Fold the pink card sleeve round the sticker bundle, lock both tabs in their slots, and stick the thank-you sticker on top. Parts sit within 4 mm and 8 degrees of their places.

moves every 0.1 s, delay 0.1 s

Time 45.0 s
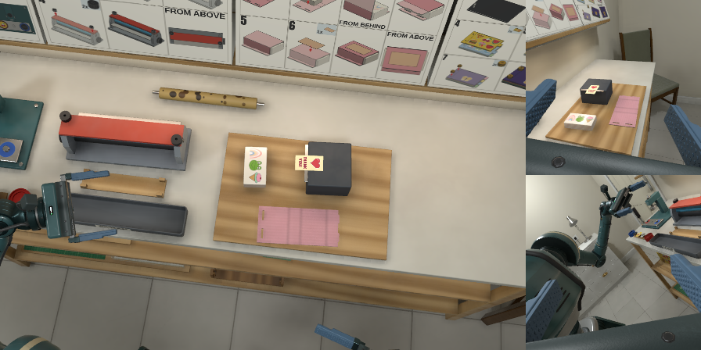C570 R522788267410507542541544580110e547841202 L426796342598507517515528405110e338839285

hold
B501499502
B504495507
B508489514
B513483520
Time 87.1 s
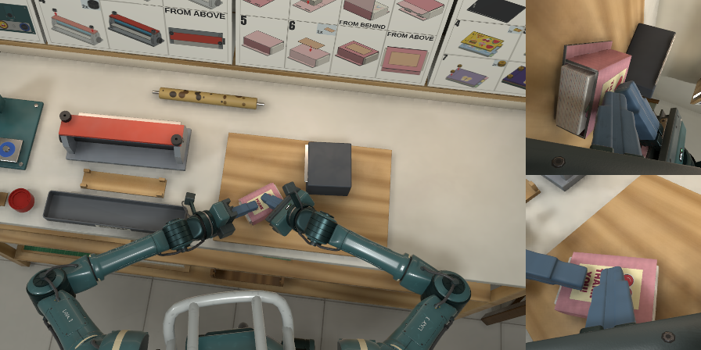C570 R505863365443564552568500574000e600824298 L499861361582537544532407517000e388829302

R504483496500500500528 L496483497499500501528e493490501
R510473490500500500500 L489472492e485484497
R515470483500500500540 L483470486500500500540e479481491
R518471479500500500540 L478471484500500500540e476479487
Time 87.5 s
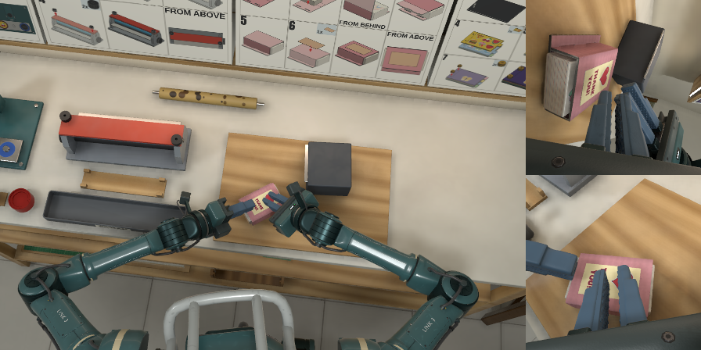C570 R509854361444564552568500574020e605819296 L494852358581538544533407518015e383824300

R519473478500500500540 L478472483500500500540e476478485
R517477481500500500540 L480476484500500500540e478479485
R514480483500500500540 L483479486500500500540
R513482485500500500540 L484482488500500500540
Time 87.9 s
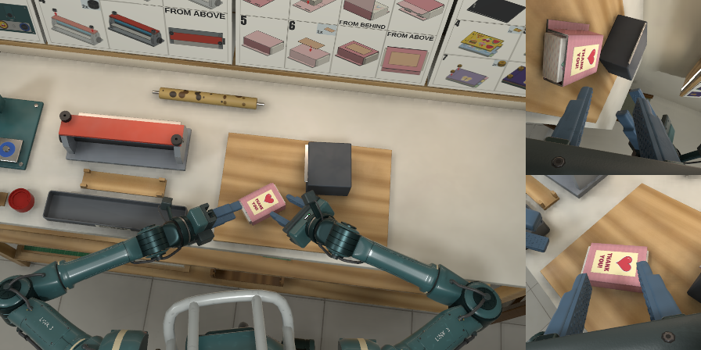C570 R515845353444564552568500573052e611814291 L487843352581538544533407518047e376817295

R512484487499499500540 L486484490500500500540
R507490492499499500540 L492490493500501499540
R503496497500500500536 L498496497500501499540
R500500500 L500500500500500500500
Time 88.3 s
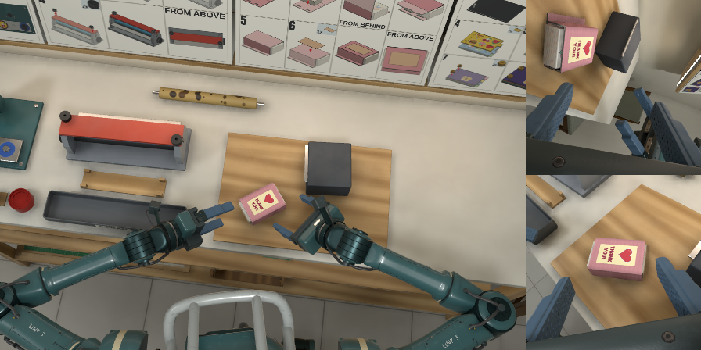C570 R519839349443564552568500574092e616809286 L482837348582537544533407518087e370811290

hold
hold
L500501500
hold
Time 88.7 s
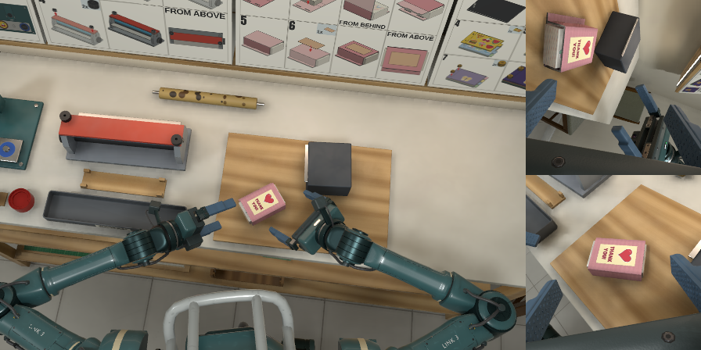C570 R519839349444564552568500574110e616809286 L482837348582537544533407518109e370811290

hold
hold
hold
hold
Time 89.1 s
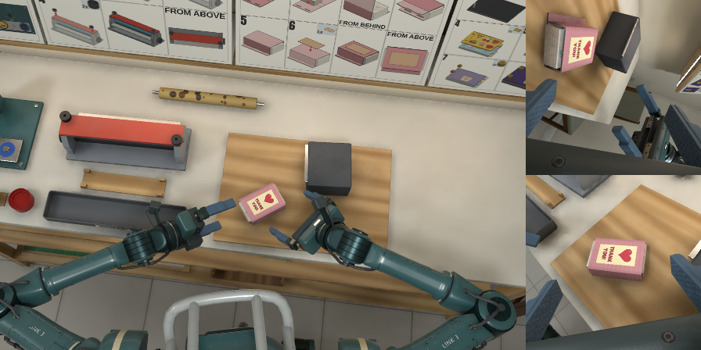C570 R519839349444564552568500574110e616809286 L482837348582537544533407518109e370811290

hold
hold
hold
hold
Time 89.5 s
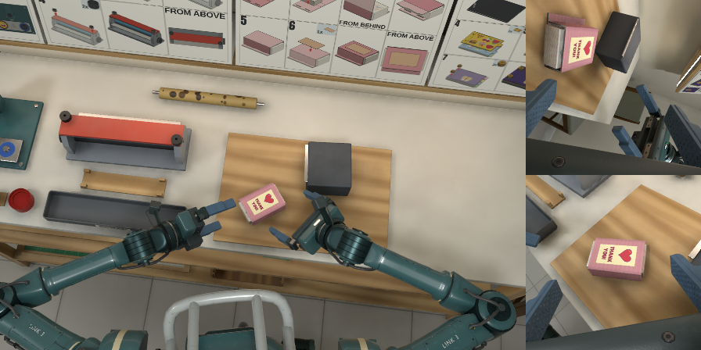C570 R519839349444564552568500574110e616809286 L482837348581537544533407518109e370811290

done
